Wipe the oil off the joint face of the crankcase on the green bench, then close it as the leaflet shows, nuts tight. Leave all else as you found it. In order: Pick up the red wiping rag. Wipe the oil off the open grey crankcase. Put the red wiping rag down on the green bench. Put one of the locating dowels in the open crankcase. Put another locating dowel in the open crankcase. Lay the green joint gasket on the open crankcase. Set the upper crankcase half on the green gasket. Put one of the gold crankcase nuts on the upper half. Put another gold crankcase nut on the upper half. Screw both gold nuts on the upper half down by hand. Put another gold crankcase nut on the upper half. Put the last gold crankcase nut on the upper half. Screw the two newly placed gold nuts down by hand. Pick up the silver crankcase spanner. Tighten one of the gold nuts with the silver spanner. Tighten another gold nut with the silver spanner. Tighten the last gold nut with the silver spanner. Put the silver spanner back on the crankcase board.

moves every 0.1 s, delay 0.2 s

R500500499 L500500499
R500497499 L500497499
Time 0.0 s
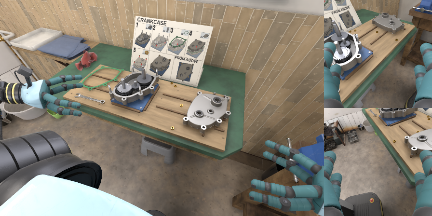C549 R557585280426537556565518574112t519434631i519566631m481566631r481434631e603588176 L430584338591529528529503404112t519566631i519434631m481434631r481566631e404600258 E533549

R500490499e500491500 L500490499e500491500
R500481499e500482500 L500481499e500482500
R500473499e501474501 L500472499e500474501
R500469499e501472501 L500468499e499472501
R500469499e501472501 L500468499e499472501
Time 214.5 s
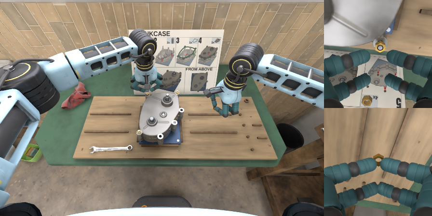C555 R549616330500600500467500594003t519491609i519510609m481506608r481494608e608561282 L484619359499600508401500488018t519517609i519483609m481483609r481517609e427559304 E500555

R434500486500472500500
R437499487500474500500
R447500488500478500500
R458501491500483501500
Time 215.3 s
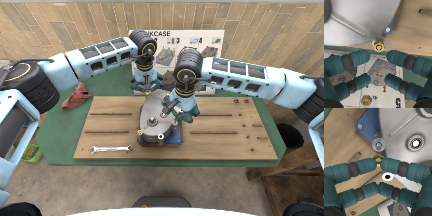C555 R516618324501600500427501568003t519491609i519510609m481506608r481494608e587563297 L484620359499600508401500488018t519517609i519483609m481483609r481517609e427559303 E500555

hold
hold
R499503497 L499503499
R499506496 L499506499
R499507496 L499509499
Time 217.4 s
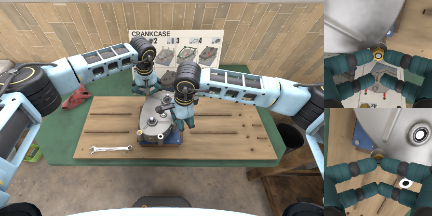C555 R516623320500600500495500600003t519491609i519510610m481505607r481494607e588568295 L483625359499600509401500489011t519514609i519487610m481491609r481509609e427561303 E500555

R495501490500562500500 L507499497500548499500t500498499i500503499m500501499r500499499
R493501491500562499500 L509499496500561500500t500496498i500505497m500503497r500498497
R492501492500562499500 L509499494500569500500t500495497i500508496m500505495r500496495
R490501494500562499500 L508499492500571500500i500508495
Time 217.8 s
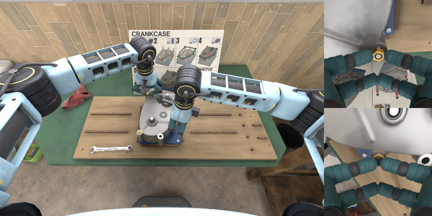C555 R515623317500600500556500583003t519491609i519510610m481505607r481494607e588571295 L485625359503600508403500525011t519514609i519487609m481493609r481507609e427561303 E500555

R490501496500562500500 L507499490500572500500t500495497r500495496
R489501497500562500500 L505499489500572500500r500495497
R489501499500563500500 L502499488500573500500
R489501501500563500500 L500499488500573500500t500496498
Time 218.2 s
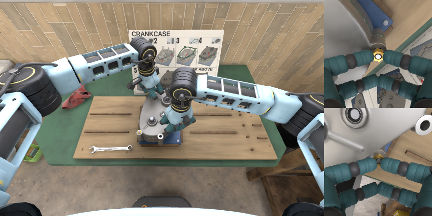C555 R512623316500600500599500515003t519491609i519510610m481505607r481494607e585574295 L488625356508600503464500593008t519512609i519488609m481494608r481506607e427561304 E500555

R490501503500562500500 L497499488500573500500
R491501505500562500500 L495499488500572500500
R492501506500562500500 L492499490500572500500
R493501507500562500500e490504502 L491499491500572500500
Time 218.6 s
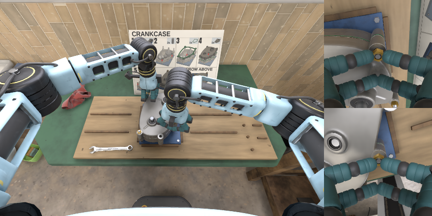C555 R509623316500600500588500453003t519491609i519511610m481505607r481494607e581578295 L488625352507600497538500593008t519512609i519488609m481494608r481506607e427561304 E500555

R495501508500562500500 L489499494500572500500
R497501509500562500500 L488499496500572500500
R499501509501563500500e496500501 L488499498500573500500
R500501509501563500500e497499501 L488499500500573500500
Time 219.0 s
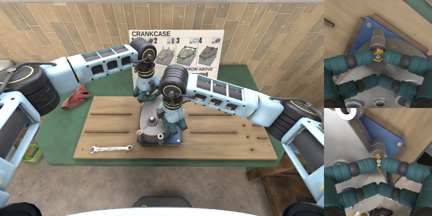C555 R507623319500600500534500406003t519491609i519511610m481505607r481494607e578580295 L486625349503600493595500533008t519512609i519488609m481494608r481506607e427560303 E500555

R502501509501562500500 L488499503500572500500
R504501508500562500500 L489499505500572500500
R506501507500562500500e502500500 L491499507500572500500
R507501506500561500500e504499500 L493499509500572500500
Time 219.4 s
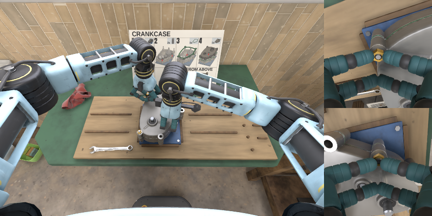C555 R507623322500600500462500408003t519491609i519511609m481505607r481494607e577581295 L481625350496600493586500450008t519512609i519488609m481494608r481506607e426559303 E500555

R507501504501554500500 L495499510500572500500
R506501502501545500500t500504497i500494496r500503498 L497498511500571500500
R504500501501528500500t500501499i500498499m500499499r500501499 L499498510500563500500
R501501500500512500500t500499500i500501500m500501500r500499500 L501499508501551500500t500497498i500506497m500503498r500497498
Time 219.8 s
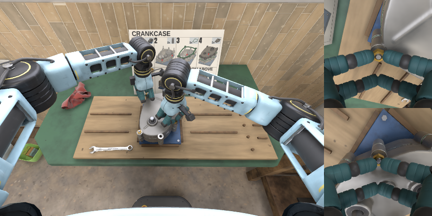C555 R510623324500600500412500453003t519491609i519510609m481505607r481494607e579580294 L479625353492600498519500402008t519513609i519488609m481494608r481506607e427558304 E500555

R497501498500490500500t500497500i500504500m500503500r500497500 L501499504501532500500t500499499i500502499m500501499r500499499
R494502497500471500500t500494500i500506500m500505500r500495500 L500498501501514500500t500501500i500499500m500499500r500501500
R492502494501452501500t500491500i500508500m500509500r500492500 L499496497500491500500t500503500i500497500m500497500r500503500
R492501492501439501500t500492500i500504500m500508501r500493501 L498494494500471500500t500505500i500495500m500495500r500505500
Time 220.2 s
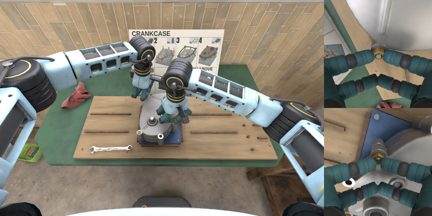C555 R510623324500600500407500462006t519490609i519512609m481507608r481492608e578580294 L479625356492600503463500407009t519513609i519488609m481494608r481506608e427557304 E500555

R493499490501431501500m500506501 L499494491500452500500t500505499i500494499m500491500r500509500
R495499489500429501500t500499500r500497501 L500496488500439500500t500502500i500497500m500492501r500508501
R498499488500428501500t500502500m500502501 L502499487500431500500t500499500
R500499488500428501500 L504500488499428500500i500501500
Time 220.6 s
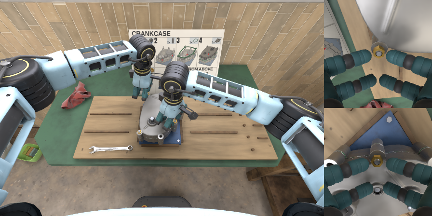C555 R507624322499600501455500411020t519481609i519517609m481515608r481485608e579577296 L479623354492600500498500400019t519518609i519483609m481488608r481512608e426557304 E500555

R502499488499428501500 L507500489499428500500
R504500488499428501500 L509499491500428500500
R506499489499428501500 L510499492500428500500
R509499491499428501500 L511499495500427500500
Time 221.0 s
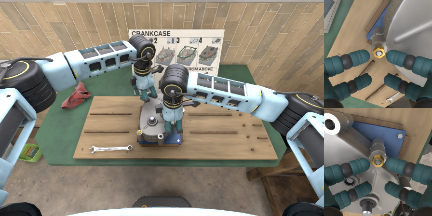C555 R507624318498600499537500407018t519483609i519517609m481517609r481484609e581573296 L480623350495600494573500432018t519517609i519483609m481484609r481516609e426558303 E500555

R510499493498428501500 L511499497500427500500
R511499495498428501500 L512499500500428500500
R512499498498427500500 L511500502500428500500
R512499500498427500500 L510500504500428500500e503499501
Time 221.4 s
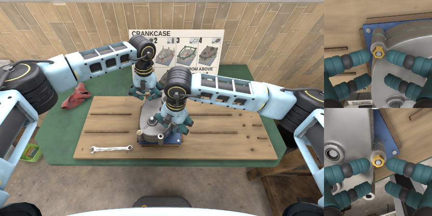C555 R510623315499600496595500468018t519483609i519517609m481517609r481484609e584570297 L484623349501600492599500512017t519517609i519483609m481484609r481516609e426560303 E500555

R511499503499428500500 L508500507500428500500e503498501
R510500505499428500500 L506499509500428500500e502499500
R508500507499428499500 L504499510500428500500
R507500508499428499500 L502499510500428500500
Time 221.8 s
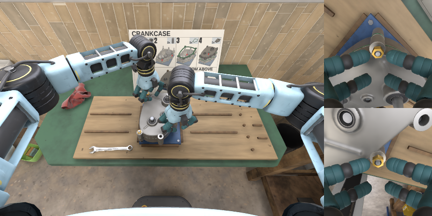C555 R514623316503600496586500551018t519483609i519517609m481517609r481484609e586566297 L488623351507600495557500582017t519517609i519483609m481484609r481516609e427560303 E500555

R504499510499428499500 L500499510500428500500
R502499510499428499500 L497500510500428500500
R500499511500427499500 L495499509500427500500
R498500510500429499500 L493499508500427500500
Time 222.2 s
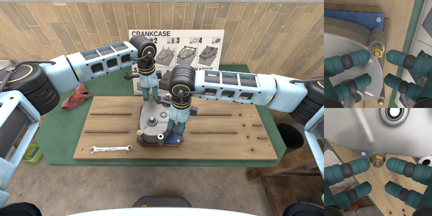C555 R516624320507600499508500600018t519483609i519517609m481517609r481484609e585563298 L488623356508600503465500594017t519517609i519483609m481484609r481516609e427560303 E500555

R496502509501437499500 L491499506500428500500
R496505506501449499500 L490500504500430500500
R496504503501468499500 L490503501500437500500
R498503501500484500500 L491505500500449500500
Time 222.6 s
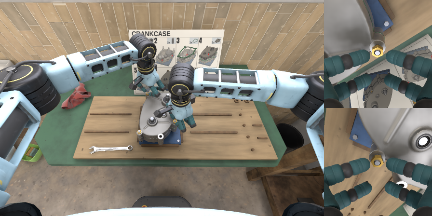C555 R515624323507600505442500581018t519483609i519517609m481517609r481484609e584561299 L486623359504600507410500544017t519517609i519483609m481484609r481516609e427560303 E500555

R499501499500495500500 L494505499500467500500
hold
hold
hold
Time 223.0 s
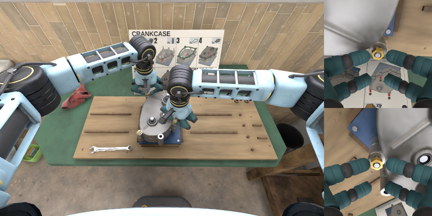C555 R515625324506600506426500567017t519483609i519517608m481517609r481484609e584560299 L483625359500600508401500488017t519517609i519483609m481484609r481516609e427561303 E500555

hold
hold
hold
hold
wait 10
